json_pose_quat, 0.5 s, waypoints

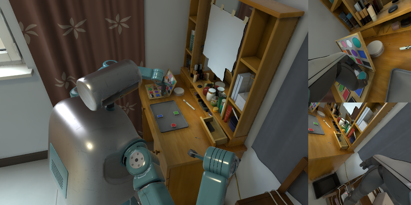R 332 -436 226, 0 0 -100, 100 0 0, 96, tips 15 -12 123, 21 106 124, 4 106 125. L 677 237 35, 0 0 -100, -85 -53 0, 13, tips 15 -28 124, 15 -67 125, 6 -45 63. Base. Camera -105 -576 877, 50 58 -64, 76 -65 0
{"right": {"position": [0.332, -0.436, 0.226], "rotation": [0.000, 0.707, 0.707, -0.001], "gripper": 0.096, "thumb": [0.015, -0.012, 0.123], "index": [0.021, 0.106, 0.124], "middle": [0.004, 0.106, 0.125]}, "left": {"position": [0.677, 0.237, 0.035], "rotation": [0.000, -0.875, 0.483, 0.002], "gripper": 0.013, "thumb": [0.015, -0.028, 0.124], "index": [0.015, -0.067, 0.125], "middle": [0.006, -0.045, 0.063]}, "base": [0.000, 0.000, 0.000]}

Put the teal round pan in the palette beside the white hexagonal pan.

{"left": {"position": [0.678, 0.237, 0.031], "rotation": [0.001, -0.875, 0.484, 0.001], "thumb": [0.015, -0.027, 0.124], "index": [0.015, -0.068, 0.125]}}
